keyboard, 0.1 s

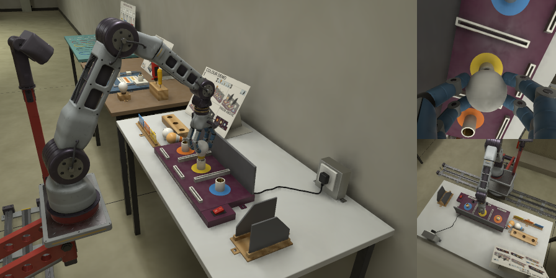R -14 670 1241, 0 100 0, -71 0 -70, 43, tips 19 -30 146, 18 29 146, -18 29 146, -18 -29 146. Camera 807, 1 46 89, 100 -2 0

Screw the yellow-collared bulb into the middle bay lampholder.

> r1
